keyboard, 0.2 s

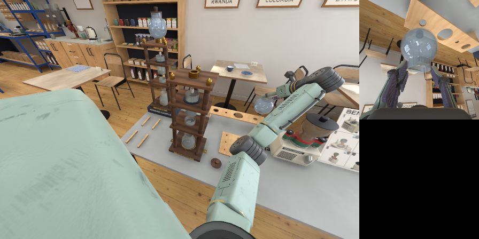R 499 347 582, -3 69 73, -100 5 -8, 54. Base. Head 48 42. Camera 616, 0 67 75, 100 0 0

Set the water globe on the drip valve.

> d4 r47 s4 i3 e4 l3 x6
